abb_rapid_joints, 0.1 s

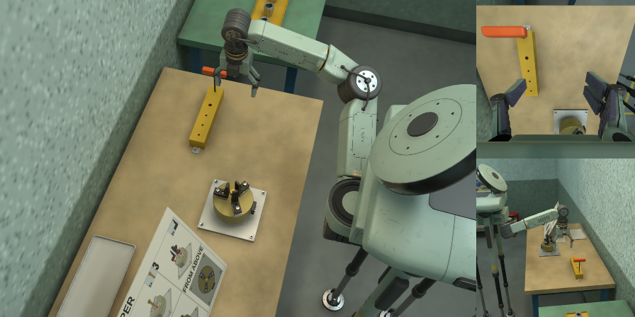R joints 86 111 -74 86 -72 107 93, 625 -340 195, 0 -5 -100, -100 -3 0, 100. Torso joints 619. Base. Camera 349 616 1351, 14 -52 -84, -96 -29 1
MoveAbsJ [86.2,111.2,-73.9,85.9,-71.9,106.8,93.3], vmax, fine, tool0;
g_MoveTo 99.9;
Set_torso [618.8];
Set_base [0.0,0.0,0.0];

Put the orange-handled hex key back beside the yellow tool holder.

Stop;
